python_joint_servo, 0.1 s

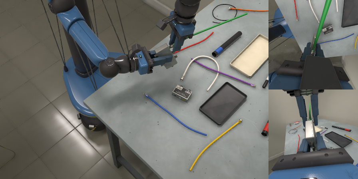R joints 15 3 78 89 -70 79, 557 -124 175, 56 82 -7, 83 -56 4, 24. L joints -31 43 61 5 -107 90, 571 -100 221, -8 -5 -100, 84 -53 -4, 21. Torso joints 775. Base. Camera 876 -721 932, -35 44 -83, 79 61 -1
right.servo_j([0.256, 0.053, 1.354, 1.558, -1.222, 1.381])
right.gripper.move(0.024)
left.servo_j([-0.540, 0.757, 1.063, 0.087, -1.861, 1.572])
left.gripper.move(0.021)
torso.move(0.775)
base.move(0.000, 0.000, 0.000)

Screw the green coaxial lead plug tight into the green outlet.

right.servo_j([0.256, 0.052, 1.355, 1.559, -1.222, 1.381])
right.gripper.move(0.001)
left.gripper.move(0.000)
